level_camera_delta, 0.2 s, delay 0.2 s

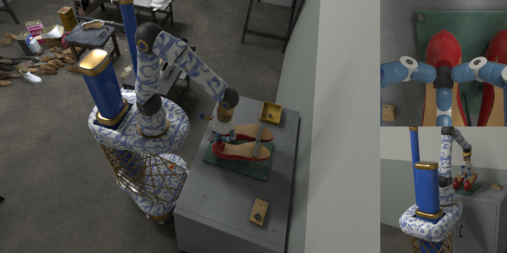R 142 840 556, -1 100 0, 76 0 64, 18, tips 0 -17 131, 14 9 132, -15 9 132. Base. Camera 986, 2 81 59, 100 -2 0

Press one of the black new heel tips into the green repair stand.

R501503500500500500485t500504498i491496495m509496495 B500500500
